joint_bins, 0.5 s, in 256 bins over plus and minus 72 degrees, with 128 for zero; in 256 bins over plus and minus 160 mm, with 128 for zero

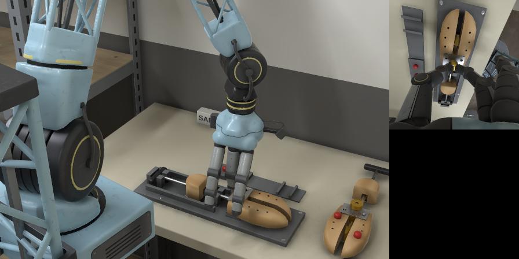R joints -18 21 -37 140 27 27 122, 454 -106 92, -1 0 -100, -96 -29 1, 2, tips 0 -13 176, 30 98 175, 0 12 179, -30 98 176. Torso joints 469. Camera -390 -672 795, 67 55 -49, 63 -78 -1

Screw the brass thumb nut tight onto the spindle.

112 134 109 128 145 133 186 0 128 128 128 128 128 128 128 128 128 128 128 128 128
